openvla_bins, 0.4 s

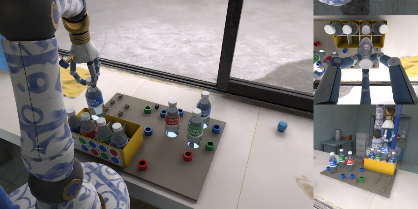R -227 -80 844, 3 77 63, -56 -51 65, 24, tips 0 -20 146, 18 11 146, -17 9 146. Base. Camera 748, -3 -78 -63

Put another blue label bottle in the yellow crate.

129 154 148 128 129 127 17 128 128 128 128 128 128 128 128 128 128 128 128
